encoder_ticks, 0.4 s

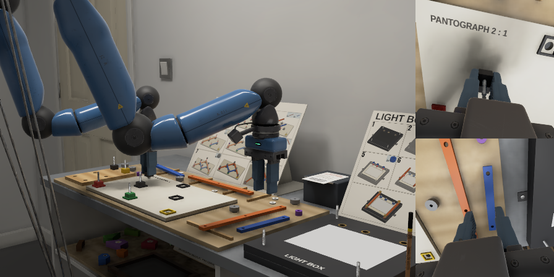R joints 31 14 98 0 -112 -31, 451 -440 933, 0 0 -100, 0 -100 0, 32. L joints -28 8 100 0 -108 27, 433 32 899, -1 1 -100, -1 -100 -1, 21. Torso joints 752. Base. Camera -429 -1256 1248, 64 75 -16, 76 -65 -1
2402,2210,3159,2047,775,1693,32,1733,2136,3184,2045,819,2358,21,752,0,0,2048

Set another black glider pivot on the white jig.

2403,2209,3159,2047,774,1693,33,1672,2277,2988,2048,878,2420,0,752,0,0,2048
